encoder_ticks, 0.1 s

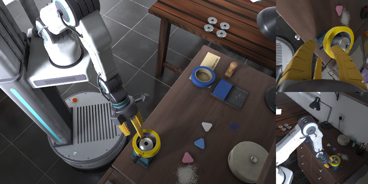R joints 56 41 129 -21 97, 315 -373 87, 29 -42 -86, 39 -77 51, 52. Torso joints 541. Camera 275 -687 892, 8 52 -85, 99 -16 -1
2681,2513,3518,1813,3149,52,541

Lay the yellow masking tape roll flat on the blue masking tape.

2681,2505,3447,1979,3143,51,541
